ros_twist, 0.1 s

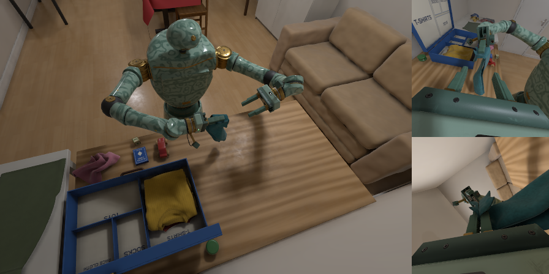R 608 58 1055, 1 100 -1, -31 0 -95, 4. L 603 179 1077, 4 -93 -37, -100 -3 -2, 56. Base. Camera 1056 -176 1677, -51 19 -84, 30 95 4

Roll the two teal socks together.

right_twist: {linear: {x: -0.002, y: -0.008, z: 0.009}, angular: {x: 0.07, y: 0.67, z: -0.01}}
right_gripper: {position: 0.000}
left_twist: {linear: {x: 0.000, y: 0.010, z: -0.013}, angular: {x: -0.30, y: 0.03, z: -0.04}}
left_gripper: {position: 0.056}
cmd_vel: {linear: {x: 0.000, y: 0.000}, angular: {z: 0.00}}
